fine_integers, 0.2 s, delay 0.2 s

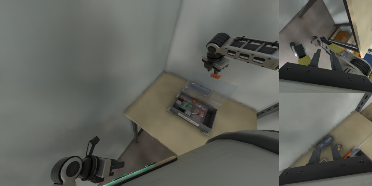R 409 -576 998, 4 -55 -84, -100 -7 0, 32. L 163 60 816, -9 -56 -82, -37 -75 55, 32. Base. Head -18 50. Camera 113 -24 1340, 61 -20 -77, -31 -95 0
40870,-57628,99844,19613,-18325,5858,3190,16305,5967,81591,24828,-5164,405,3214,0,0,0,-3140,8775

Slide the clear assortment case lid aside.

39168,-56775,100346,19522,-18401,5839,0,16302,5967,81596,24829,-5167,404,3214,-7,-1,0,-3137,8771
